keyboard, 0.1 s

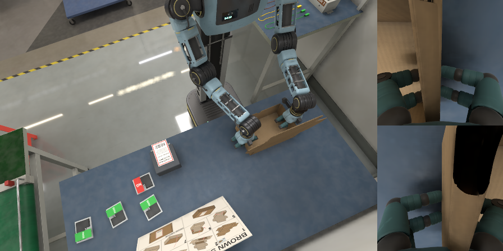R 204 1012 335, 2 100 1, 93 -2 37, 4, tips 19 -2 108, 19 17 107, -19 17 106, -19 -2 106. L 436 1002 430, 1 100 -1, 93 0 38, 3, tips 19 5 106, 19 -14 106, -19 -14 105, -19 5 106. Base. Camera 1811, -6 92 40, 100 7 0

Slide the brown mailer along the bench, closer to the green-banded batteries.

R> x4 L> x3
